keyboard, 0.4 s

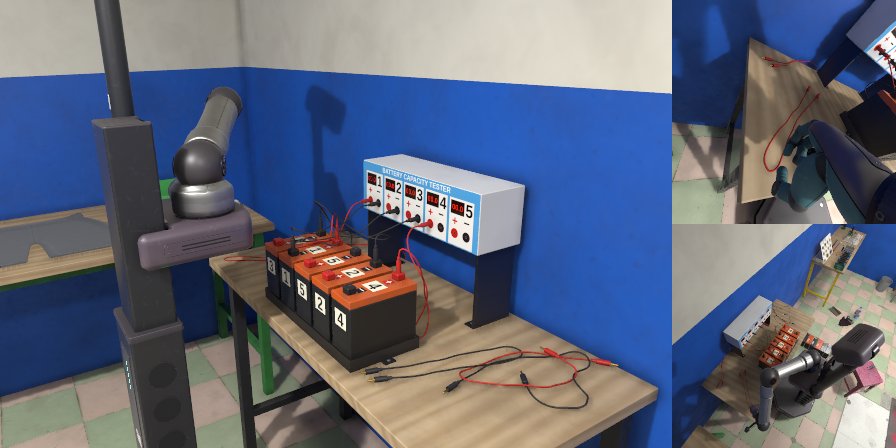R -387 637 1696, 0 100 7, 100 0 2, 7, tips 17 31 106, 18 63 108, 6 44 74, -10 41 66, -21 39 59. Base. Camera 1502, -1 32 95, 100 2 0

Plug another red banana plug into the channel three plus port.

> d3 r5 s2 k1 q6 j1 z4 thumb 0 -3 0 index -1 3 0
